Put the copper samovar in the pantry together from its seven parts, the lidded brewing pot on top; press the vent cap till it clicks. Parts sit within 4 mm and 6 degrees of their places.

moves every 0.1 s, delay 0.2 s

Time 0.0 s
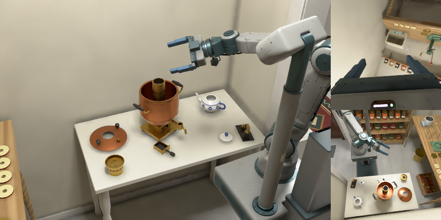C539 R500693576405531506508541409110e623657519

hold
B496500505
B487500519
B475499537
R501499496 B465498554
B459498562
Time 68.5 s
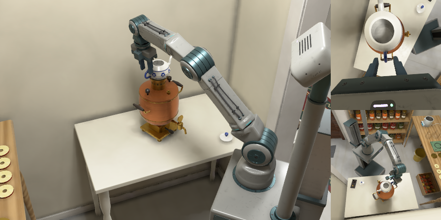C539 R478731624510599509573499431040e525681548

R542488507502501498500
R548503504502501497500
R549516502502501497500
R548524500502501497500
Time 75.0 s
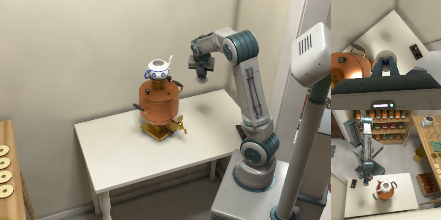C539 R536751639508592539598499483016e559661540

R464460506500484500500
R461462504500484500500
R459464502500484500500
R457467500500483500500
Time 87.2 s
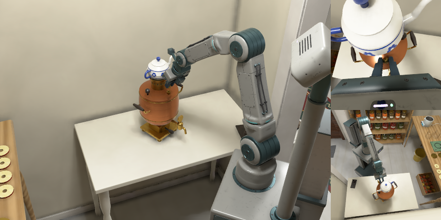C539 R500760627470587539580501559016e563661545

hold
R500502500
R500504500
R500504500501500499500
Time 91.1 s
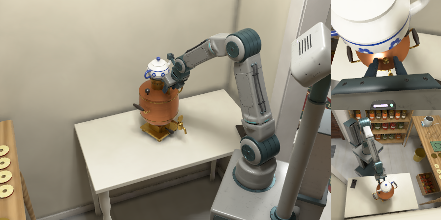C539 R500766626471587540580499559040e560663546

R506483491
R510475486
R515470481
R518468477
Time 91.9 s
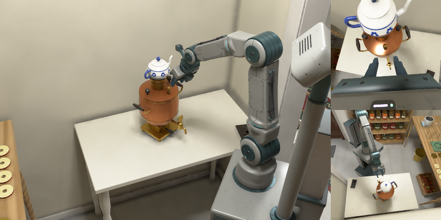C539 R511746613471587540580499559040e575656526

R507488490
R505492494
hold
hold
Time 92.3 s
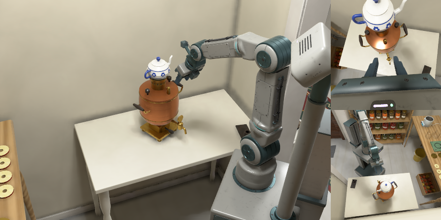C539 R514740607471587540580499559040e580655519

R500500500
hold
hold
hold
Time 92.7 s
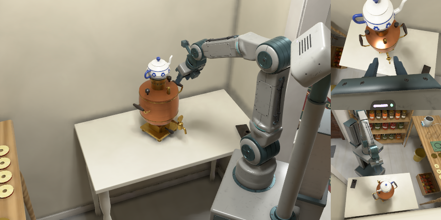C539 R514739607471587540580499559040e580655519

hold
hold
hold
hold
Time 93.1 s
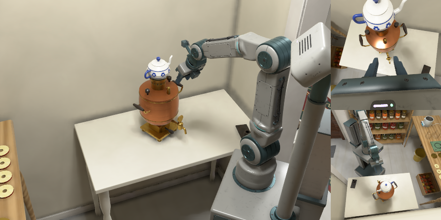C539 R514739607471587540580499559040e580655519

hold
hold
hold
hold
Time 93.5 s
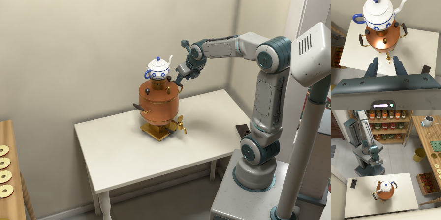C539 R514740607471587540580499559040e580655519

done
